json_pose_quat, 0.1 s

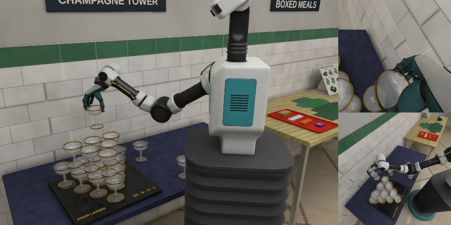R 630 -377 361, 0 0 -100, 97 -22 0, 78, tips 15 0 125, 21 92 126, 4 94 125, -12 91 122, -28 91 108. Base. Camera 115 959 825, 10 -94 -33, -99 -10 0
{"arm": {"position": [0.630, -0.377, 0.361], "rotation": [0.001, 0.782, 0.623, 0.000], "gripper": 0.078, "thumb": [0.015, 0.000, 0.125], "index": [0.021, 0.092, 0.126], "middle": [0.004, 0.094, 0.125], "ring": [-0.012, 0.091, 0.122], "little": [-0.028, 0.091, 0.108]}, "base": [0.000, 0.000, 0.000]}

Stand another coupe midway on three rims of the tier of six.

{"arm": {"position": [0.632, -0.328, 0.366], "rotation": [0.000, 0.774, 0.633, 0.000], "gripper": 0.063, "thumb": [0.015, 0.030, 0.124], "index": [0.020, 0.077, 0.126], "middle": [0.005, 0.085, 0.125], "ring": [-0.012, 0.086, 0.122], "little": [-0.028, 0.092, 0.108]}}
